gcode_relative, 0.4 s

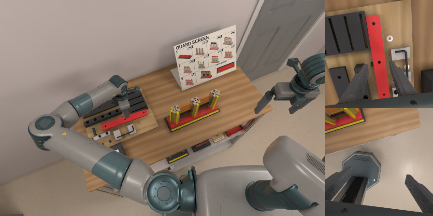R 379 -202 379, 0 0 -100, 0 -100 0, 128. L 508 470 114, -4 7 -100, -91 -41 1, 50. Base. Camera 24 229 1084, 46 3 -89, 1 -100 -3

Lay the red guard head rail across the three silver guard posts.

T1 G91 G1 X0.0 Y-0.4 Z-0.1
T2 G91 G1 X0.1 Y0.2 Z-20.5
